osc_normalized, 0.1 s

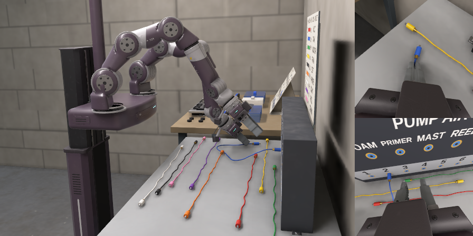R 609 -91 154, 70 -7 -71, 0 -100 9, 29. L 536 224 21, 61 36 -71, 51 -86 -1, 2. Base. Camera 691 -1472 510, -26 94 -21, 96 26 -3

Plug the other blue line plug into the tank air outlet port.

[0.000, 0.000, 0.000, 0.000, 0.000, 0.000, 0.38, 0.000, 0.000, 0.000, 0.000, 0.000, 0.000, 1.00, 0.000, 0.000, 0.000]
